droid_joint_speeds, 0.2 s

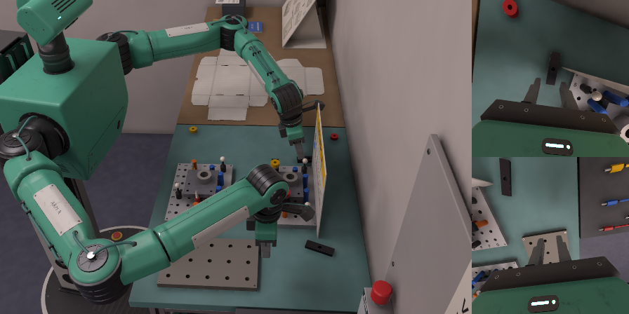R joints 87 40 -81 87 -93 97 -144, 662 -243 974, 0 0 -100, 18 -98 0, 25. L joints 89 38 -96 92 75 -79 73, 680 209 903, 23 7 -97, 28 -96 0, 40. Torso joints 598. Camera 790 -939 1886, -20 72 -66, 97 24 -3

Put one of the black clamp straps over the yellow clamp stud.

[0.00, 0.00, 0.00, 0.00, 0.00, 0.00, 0.00, 0.77, -0.09, -0.02, -0.02, -0.03, -0.07, 0.07, -0.01, 0.63, 0.000]
